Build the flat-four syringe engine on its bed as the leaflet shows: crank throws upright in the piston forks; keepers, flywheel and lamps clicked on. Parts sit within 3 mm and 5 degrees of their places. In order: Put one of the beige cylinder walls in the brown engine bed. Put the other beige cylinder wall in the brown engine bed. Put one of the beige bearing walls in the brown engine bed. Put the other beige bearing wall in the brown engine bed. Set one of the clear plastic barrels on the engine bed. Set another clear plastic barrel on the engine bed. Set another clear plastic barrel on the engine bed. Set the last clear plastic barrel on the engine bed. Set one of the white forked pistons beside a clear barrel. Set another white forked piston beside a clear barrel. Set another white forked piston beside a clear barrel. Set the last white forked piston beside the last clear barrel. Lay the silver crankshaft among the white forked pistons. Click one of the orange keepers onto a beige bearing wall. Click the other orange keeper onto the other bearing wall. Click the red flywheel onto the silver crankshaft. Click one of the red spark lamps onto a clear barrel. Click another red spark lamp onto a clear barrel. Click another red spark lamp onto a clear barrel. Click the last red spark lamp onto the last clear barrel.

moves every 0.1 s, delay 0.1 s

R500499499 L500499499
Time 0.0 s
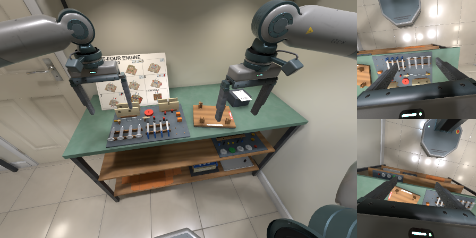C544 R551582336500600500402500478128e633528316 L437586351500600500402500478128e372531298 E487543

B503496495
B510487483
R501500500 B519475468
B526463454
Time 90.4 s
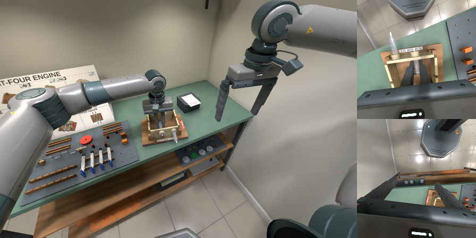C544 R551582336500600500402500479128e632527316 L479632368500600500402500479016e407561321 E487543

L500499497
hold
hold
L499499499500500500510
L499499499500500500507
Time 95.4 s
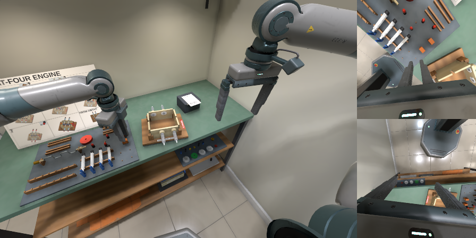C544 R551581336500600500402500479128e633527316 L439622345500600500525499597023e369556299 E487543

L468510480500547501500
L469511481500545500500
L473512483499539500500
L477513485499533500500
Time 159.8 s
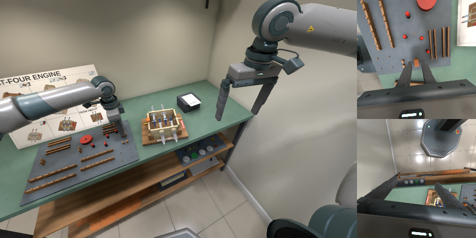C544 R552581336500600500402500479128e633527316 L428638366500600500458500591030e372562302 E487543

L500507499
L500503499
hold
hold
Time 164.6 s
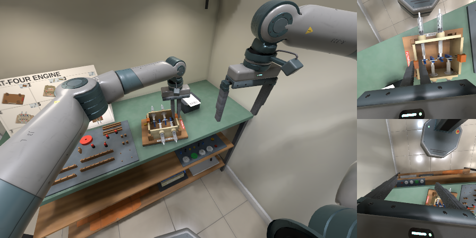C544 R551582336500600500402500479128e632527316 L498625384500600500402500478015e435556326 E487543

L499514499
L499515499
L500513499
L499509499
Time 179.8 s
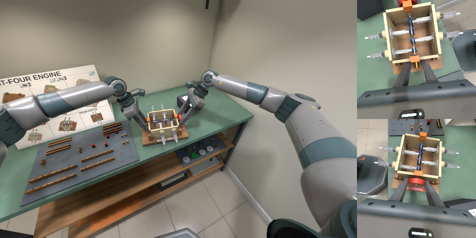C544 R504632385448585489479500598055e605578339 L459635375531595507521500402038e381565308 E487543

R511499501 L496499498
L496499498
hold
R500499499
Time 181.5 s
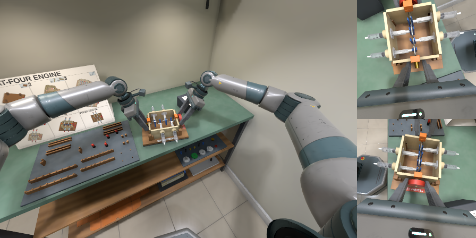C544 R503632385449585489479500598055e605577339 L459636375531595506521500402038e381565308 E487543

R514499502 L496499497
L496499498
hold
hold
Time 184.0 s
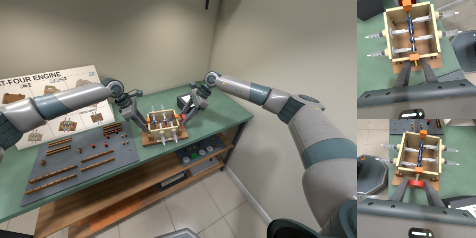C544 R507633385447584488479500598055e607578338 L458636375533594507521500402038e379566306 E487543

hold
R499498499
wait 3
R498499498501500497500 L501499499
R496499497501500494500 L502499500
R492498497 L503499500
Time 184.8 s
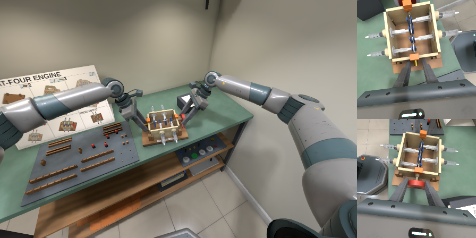C544 R506633385448584489479500598055e607578338 L458636375533594507521500402038e379566306 E487543

R491499497 L503499500
R493499498
hold
hold
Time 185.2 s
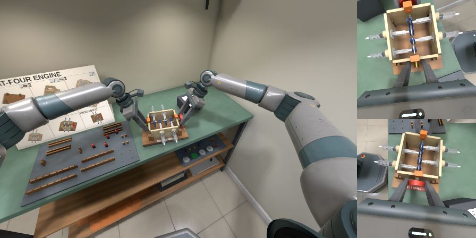C544 R504632385452587489479501598055e604576340 L459636375533594507521500402038e380566307 E487543

hold
R500499498501500500510
hold
hold
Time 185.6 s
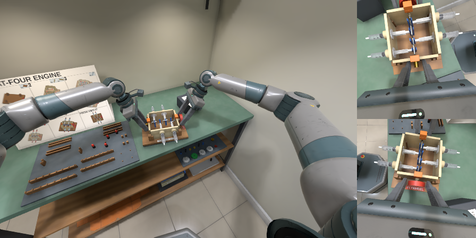C544 R504632385451587489479500598065e604576340 L459636375533594507521500402038e380566307 E487543

hold
R504499500
R510498502
R516498503
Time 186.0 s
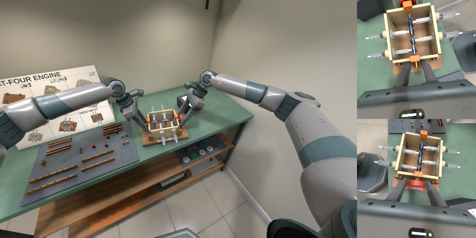C544 R504632385452587490479500598065e604576339 L459636375533594507521500402038e380566307 E487543

R518498503
R515499502
R509499501
hold
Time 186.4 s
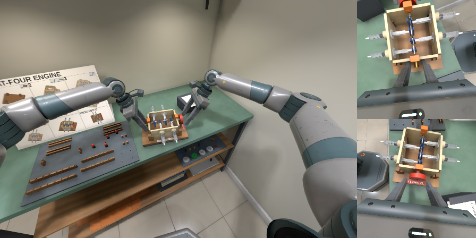C544 R510632386451587490479500598065e607576338 L459636375533594507521500402038e380566307 E487543

hold
R499499499500500500460
R499498499500500500460
R500498499500500500471
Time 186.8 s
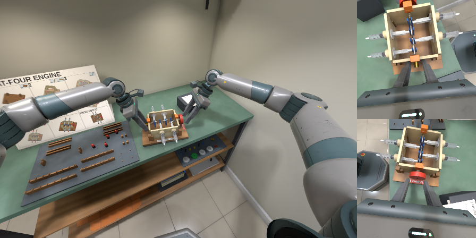C544 R510632386451587490479500598032e608576338 L459636375533594507521500402038e380566307 E487543

hold
R500499499
hold
R498499498
R495499498
R491499497 L503499499
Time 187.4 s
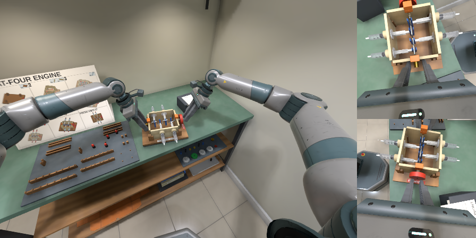C544 R510632386451587490479500598018e608576338 L459636375533594507521500402038e380566307 E487543

R488499496 L506499500
R486499495 L509499501
R484499495500500500500 L512498502
R482498494 L514498501
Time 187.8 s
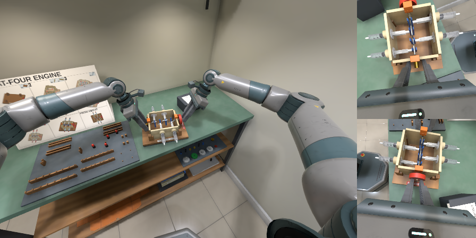C544 R508632386452587490479500598018e606576339 L459636375532594507521500402038e380566307 E487543

hold
R487499495 L513498500
R494499496 L510497499
R500499497 L506497499
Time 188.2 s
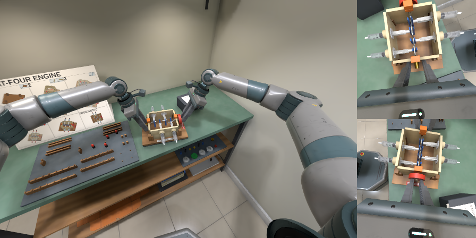C544 R507632386454588490480500598018e604575339 L458636376530595506522500402038e381566308 E487543

R506499499 L503498498
R509499500 L501499498
hold
L500499499
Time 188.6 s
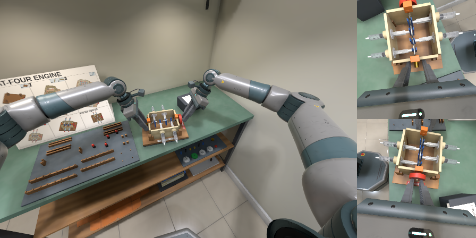C544 R509632386452587490479500598018e607576338 L459636375532594507521500402038e380566307 E487543

hold
hold
R500499499500500500540
R500499499500500500540
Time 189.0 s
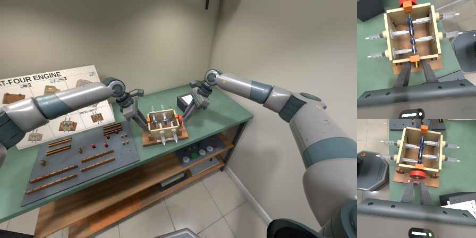C544 R510632386452587489479500598018e607576338 L459636375533594507521500402038e380567307 E487543

R500499499500500500540
R500499499500500500512
hold
hold
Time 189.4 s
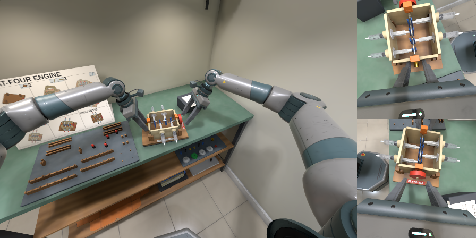C544 R510632386452587489479500598066e607576338 L459636375533594507521500402038e380567307 E487543

R499499499
R494499497499500503500
R489499496499500506500
R485500495
R485500496
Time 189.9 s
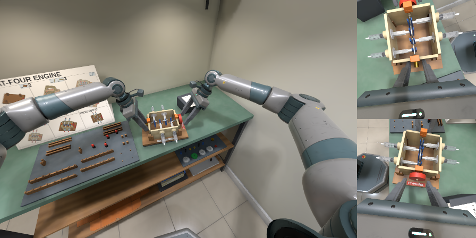C544 R507632386448585489479500598066e607577338 L459636375533594507521500402038e380567307 E487543

R489499496
hold
hold
hold
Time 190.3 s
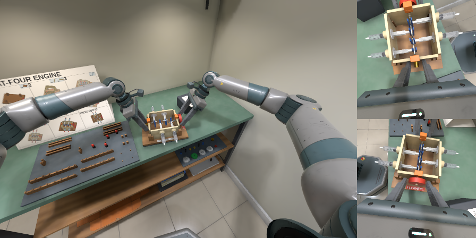C544 R504632385447584488479500598066e606578338 L459636375533594507521500402038e380567307 E487543

R500499499500500500460
R499499499500500500460
R499499499500500500460
R500499499500500500490
R500499499500500500490
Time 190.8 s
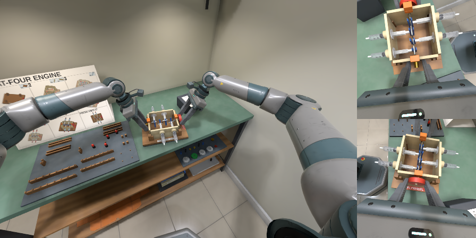C544 R504632385447584488479500598055e605578338 L459636375533594507521500402038e380567307 E487543

R500499499500500500490
hold
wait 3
R503499500 L498499498
R506499501 L496499498
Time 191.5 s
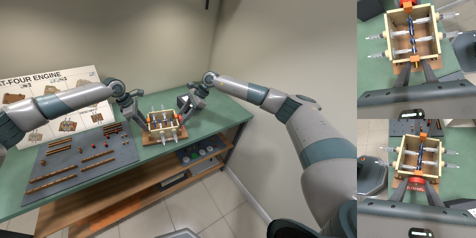C544 R504632385447584488479500598055e605578338 L459636375533594507521500402038e380567307 E487543

R506499501
hold
hold
hold
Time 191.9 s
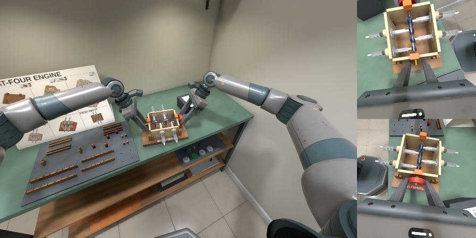C544 R505632385447584488479500598055e606579338 L458636375534594507521500402038e379567306 E487543

R500499499
R497499498
R496499498
R497499498500500500511
R498499498
hold
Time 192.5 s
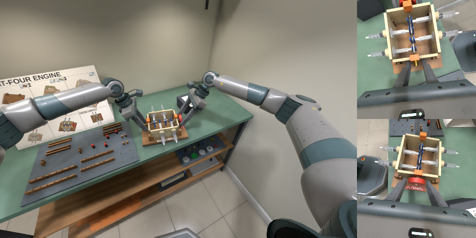C544 R504632385447584488479500598066e605578338 L458636375533594507521500402038e379567306 E487543

hold
R501497499 L498498498
R506489500 L489496496
R511480502 L477492494
R510475501 L464488490e479493485
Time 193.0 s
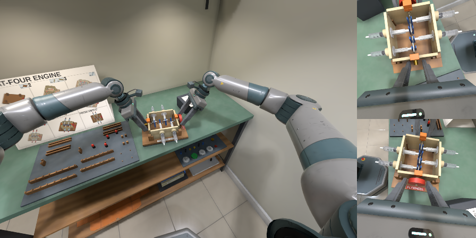C544 R504632385447584488479500598066e606578338 L457635375533594507521500402038e378567305 E487543

R506475499500500499500e502485503 L455485488e474491478
R498477496500501497500 L454485488e473491477
R492477493500502494500 L459487489
R484480488500503491500 L468490492
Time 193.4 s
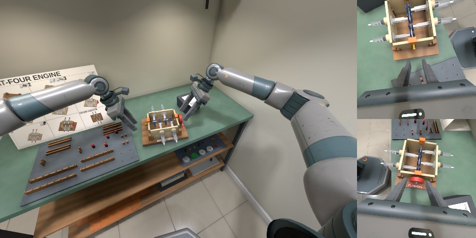C544 R507623385448584489479500598066e607573338 L443631372533594507521500402038e369563298 E487543

R478481484501504489500 L477492494
R472484480501505486500 L487495496
R469485478501506485500
R471489479501505485500
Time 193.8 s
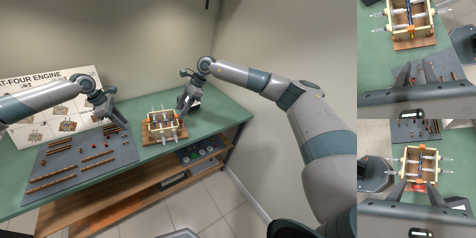C544 R500617381458590491484502599066e601566343 L434628370534594507521500402038e364562294 E487543

R477492483501504488500
R487496489501503493500 L500499499
hold
hold
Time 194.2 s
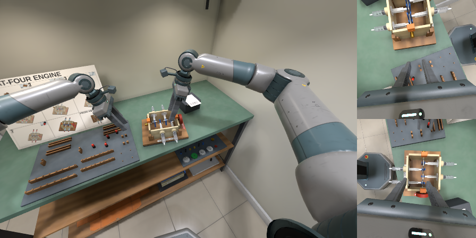C544 R492614375472596494490503599066e589559348 L433628370534594507521500402038e364562293 E487543

hold
hold
hold
R500500499
hold
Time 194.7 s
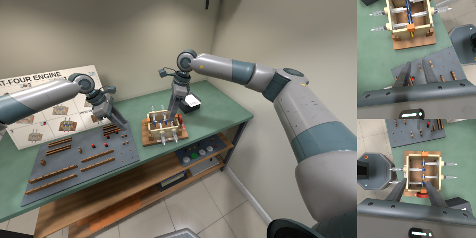C544 R491614375472596494491503600066e589559348 L433628369533594507521500402038e364562293 E487543

Re497499501 L501500499e502498502
Re497497501 Le503496503
Re497495501 Le503495502
Re497495500 Le502496501
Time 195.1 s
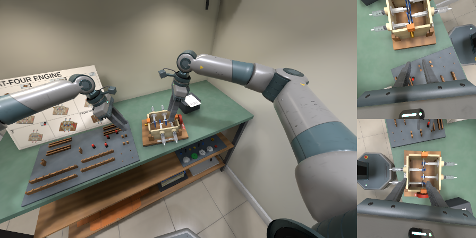C544 R491615375472596494491503600066e589559348 L433629369534594507521500402038e364562293 E487543

R500500499e497494500 Le503494502
Re498494500 Le503493502
R500500500500500500500e498492500 Le503492502
Re498492500 Le503492502
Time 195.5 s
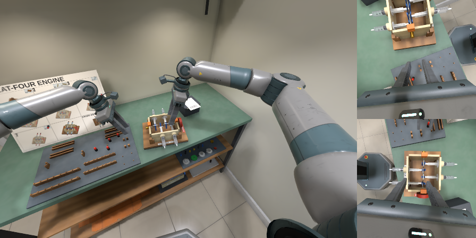C544 R491621375472596494491503600066e589563347 L433635369534594507521500402038e364566293 E487543

Re498492500 Le504492502
Re498492499 Le504491502
Re498490499 Le504490502
Re498491499 Le504490502
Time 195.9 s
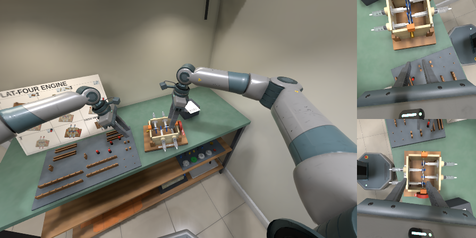C544 R491629375472596494491504599066e589567347 L433643369534594507521500402038e365570293 E487543

Re498492499 Le504492502
Re497492499 Le505492502
Re497490499 Le505491502
Re497490499 Le505490502
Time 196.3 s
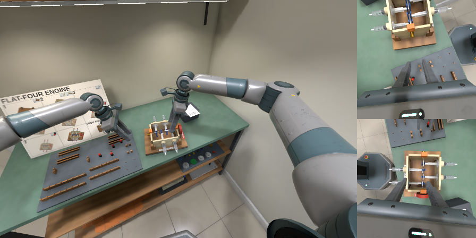C544 R491636375472596494491504599066e589571347 L433650369533594507521500402038e365574293 E487543

Re497491499 Le505491502
Re497492499 Le506491502
R501499499e497491498 Le506491502
Re496489498 Le507490502
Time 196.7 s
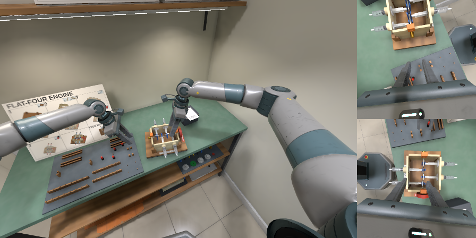C544 R491644375473596494491504599066e588575346 L433658369534594507521500402038e366578293 E487543

Re496488498 Le507489502
Re495488498 Le507489502
Re495489498 Le507489502
Re495489498 Le508489502
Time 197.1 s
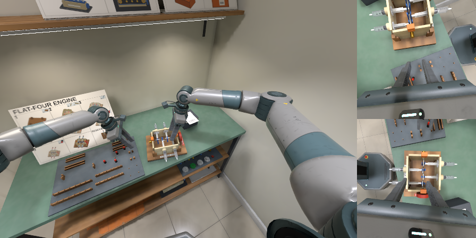C544 R491652375472596494491504599066e588579345 L433666369534594507521500402038e368582294 E487543

Re495489498 Le508490502
R500498499e495490498 Le508491502
Re495493499 Le507493502
Re495494499 L500498499e506494502
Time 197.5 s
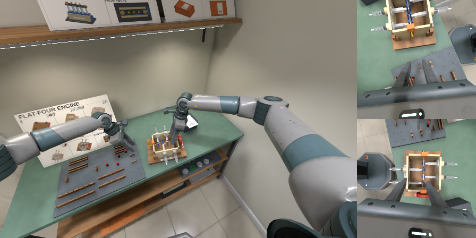C544 R491662374473596494491504599066e587584344 L433676369534594507521500402038e370587294 E487543

Le505495502
hold
Re497498500 Le504498502
hold
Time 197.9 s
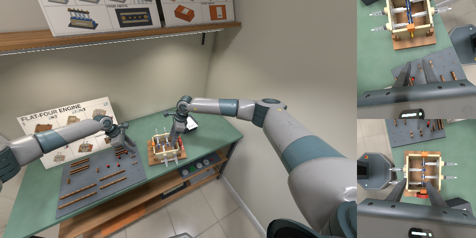C544 R491665375472596494491504599066e586586344 L433679369534594507521500402038e371588294 E487543

hold
hold
hold
R501497498497507498500 L498498500505505504500
R502495498494515495500 L495499500511510509500
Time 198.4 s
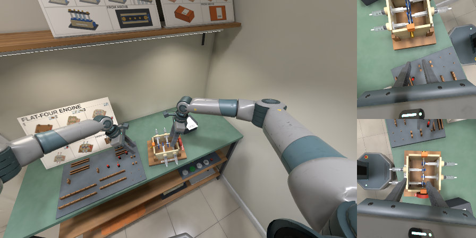C544 R491666375472596494491504599066e586586344 L433680369534594507521500402038e371589294 E487543

R502494497490526491500 L491501501519518515500
R503494496488533488500 L488502502523523520500
R503495495486539486500 L486503503525527525500
R503496495487542484500 L485502504525529529500
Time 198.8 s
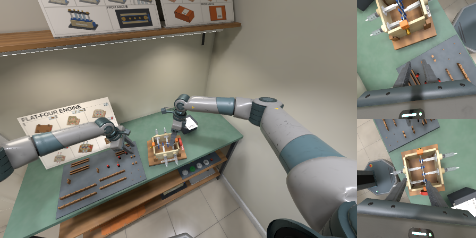C544 R492665374479597490518513598066e583585345 L430681370521596520502520402038e368586292 E487543

R504498497488543483500 L485503503523529532500
R503500496490542483460 L485503504521529534484e505501504
R503503496492539483460 L486503504519528536500e510505507
R503505496493536484460 L486502504518526537500e513508509
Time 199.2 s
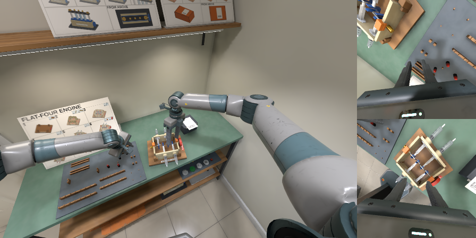C544 R493664373489598484561519577066e575583347 L426682371501591541463538415033e368586291 E487543

R503508497495531485488 L486502503515523537500e517510512
R503510497496527487500 L487502503513521537500
R502513497498521489500 L489501504511517533500
R502516498498517492500 L491501502508514529500
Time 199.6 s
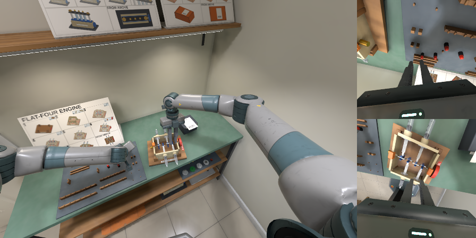C544 R494667372501597477592508539021e567584348 L420684373478574564421525444022e372589295 E487543

R502519498499512494500 L493500502506509522500e517510510
R502519498500508496500 L495500500504506517500e514506509
R501513498 L497500500503503510500
R501506499
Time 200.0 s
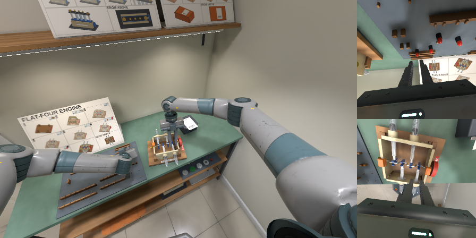C544 R494674371505597474597501523021e563587347 L417685374468559574410504457022e377592297 E487543

hold
R500499499500500500500
hold
hold
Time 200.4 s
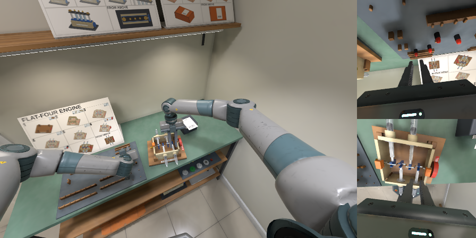C544 R494676372505597475598500522021e562588347 L416685374466557575409501458022e378593298 E487543

L499500499499500500500
L498503499
L497508499
L499514498
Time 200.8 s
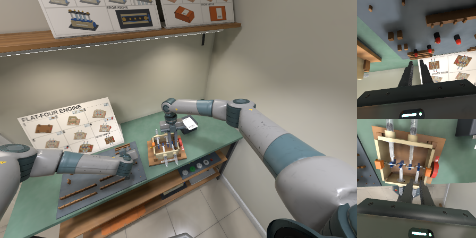C544 R494676372506597475598500521021e562588347 L416685374466557574409500458022e378593298 E487543

L500517499
L501516499e509511502
L501512499
L501507499
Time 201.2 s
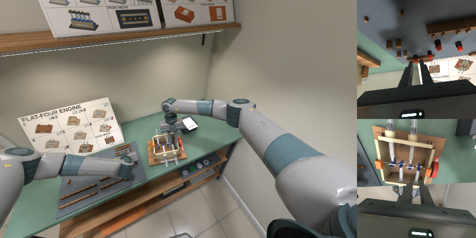C544 R494675372506597475598500521021e562588347 L416691374466558574409500458022e380597297 E487543

hold
hold
hold
L500499499500500500478
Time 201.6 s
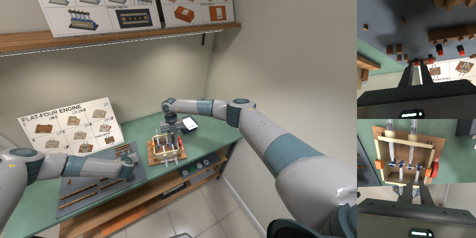C544 R494675372505597475598500521021e562588347 L416693374466558574409500458022e381598298 E487543

hold
hold
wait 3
L502488498499500502500
L504477497497501505500
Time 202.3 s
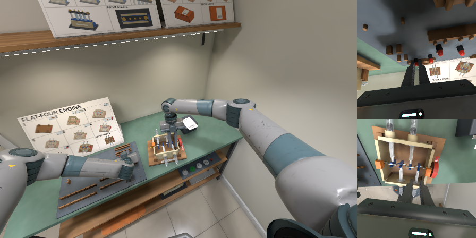C544 R494675372506597475598500521021e562588347 L416693374466558574409500458012e381598297 E487543

L510470496493504512500e508476517
L517471493488507519500e516481520
L526473490482511528500e529483527
L533475487476514534500e543482534
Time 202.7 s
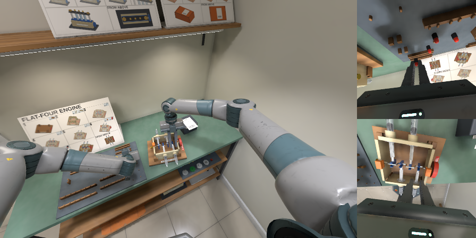C544 R494675372506597475598500522021e562588347 L418685373462558572408487463012e382591302 E487543

L538477484471517537500e555475540
L541478483467520538500e563471540
L542481482465522536500e566471536
R501500499 L543483482464523534500
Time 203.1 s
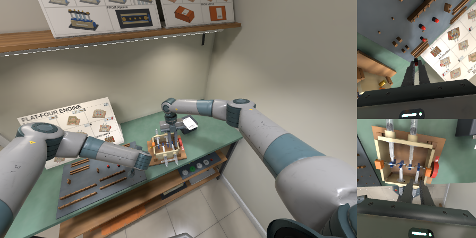C544 R494675372506597475598500521021e562588347 L430677368450561562419442492012e398584313 E487543

R500507499 L542486482463524531500
R500514499 L543487482463525528500
R500519498 L542489482463527525500
R500520497 L543490482463528521500
